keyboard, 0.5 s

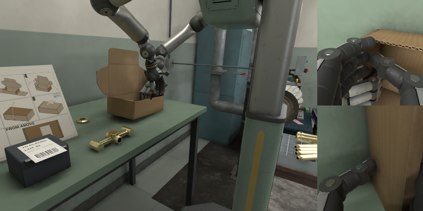R -50 311 1132, -21 92 -33, -49 -39 -78, 4, tips 0 0 142, 23 22 146, 0 22 146, -23 23 147. L 3 233 1064, 24 93 27, -52 36 -77, 0, tips 0 8 144, 23 -3 146, 0 -7 147, -23 -6 146. Base. Camera 336, 1 28 96, 100 -2 0

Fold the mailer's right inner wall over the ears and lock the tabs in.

R> r3 s1 i6 l4 x4 L> a30 r18 s35 i4 q17 l10
